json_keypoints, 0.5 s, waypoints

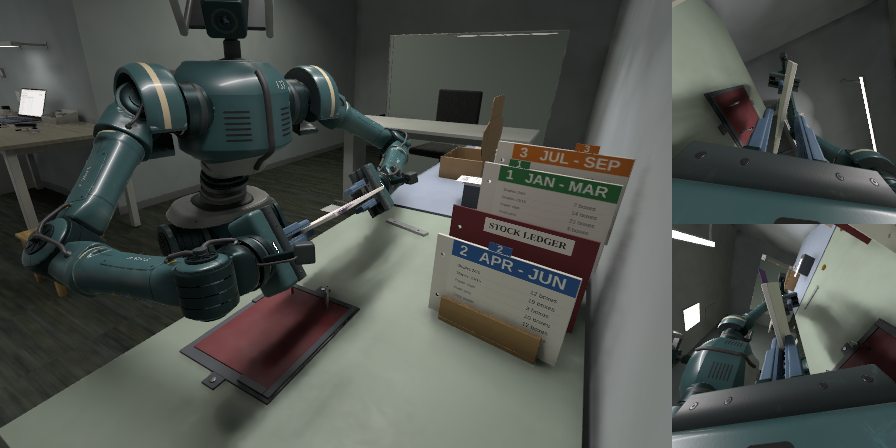R 439 -151 170, -32 95 -7, 55 12 -83, 5. L 379 42 160, 32 -94 7, -57 -14 81, 31. Base. Camera 849 -502 410, -64 66 -39, 72 70 1
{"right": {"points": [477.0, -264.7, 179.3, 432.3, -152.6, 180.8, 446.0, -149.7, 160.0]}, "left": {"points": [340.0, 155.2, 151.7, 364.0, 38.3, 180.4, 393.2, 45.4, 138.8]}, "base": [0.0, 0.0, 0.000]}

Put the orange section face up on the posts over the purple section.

{"right": {"points": [486.0, -351.0, 154.7, 447.7, -236.8, 152.5, 451.8, -237.6, 133.0]}, "left": {"points": [357.3, 199.5, 153.4, 414.5, 91.3, 162.1, 443.0, 115.8, 127.2]}}
